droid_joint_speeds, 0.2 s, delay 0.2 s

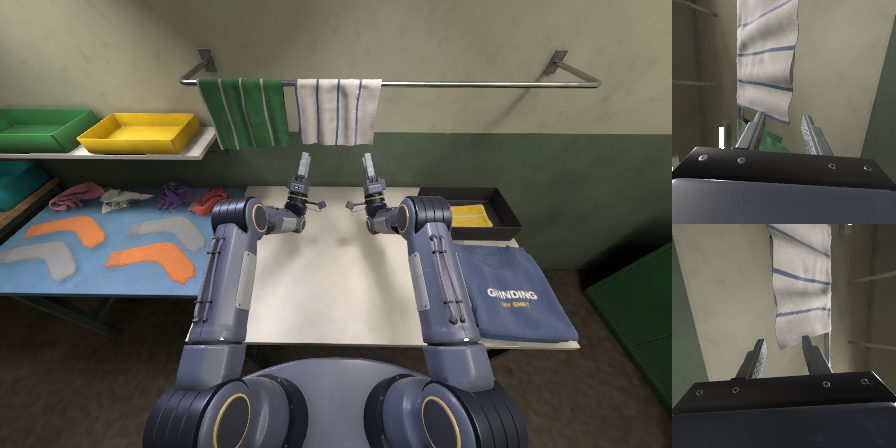R joints -8 76 -15 67 -12 -94 -98, 739 -104 1148, 70 19 69, -71 1 71, 47. L joints -5 76 -9 65 -18 -92 -101, 744 100 1149, 69 -21 70, 71 -1 -70, 47. Torso joints 591. Base. Head 0 49. Camera 53 0 1602, 66 0 -75, 0 -100 0

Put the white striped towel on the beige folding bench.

[0.01, 0.04, -0.01, -0.32, -0.01, 0.19, 0.05, 0.60, -0.01, 0.05, 0.00, -0.32, 0.00, 0.18, 0.06, 0.60, 0.000, 0.000, 0.000, 0.00, 0.00, 0.00]
